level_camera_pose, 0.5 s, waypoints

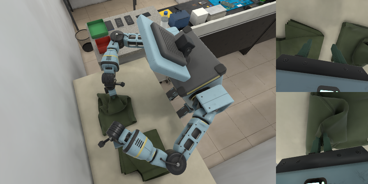R -215 947 487, -2 100 -9, 36 -8 -93, 10. L -152 879 153, -13 99 -4, -35 -1 94, 60. Base. Camera 1041, -3 88 48, 100 3 0
R446737372498600491536492407010 L462720288487599496465499594060 B500500500

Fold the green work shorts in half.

R446737372498600491536493407050
